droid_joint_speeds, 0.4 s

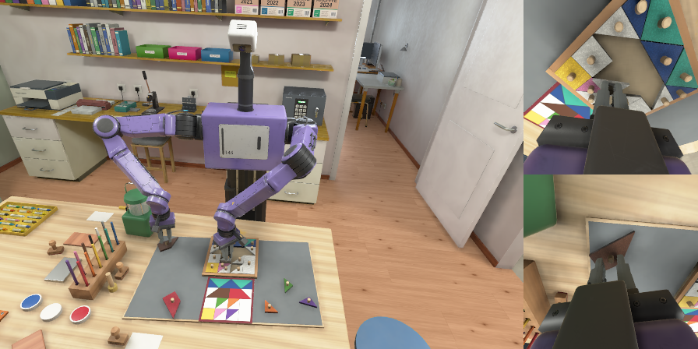R joints 117 77 13 131 -109 -58 -117, 281 -322 50, 0 0 -100, -26 97 0, 23. L joints 96 -6 46 94 -71 -53 -30, 361 -48 51, 0 0 -100, -65 76 0, 10. Torso joints 805. Base. Camera 1161 67 907, -86 1 -51, -1 100 4

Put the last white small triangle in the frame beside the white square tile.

[0.00, 0.00, 0.00, 0.00, 0.00, 0.00, 0.00, 0.76, -0.05, -0.02, -0.03, -0.06, -0.02, 0.03, -0.02, 0.92, 0.000, 0.000, 0.000, 0.000]
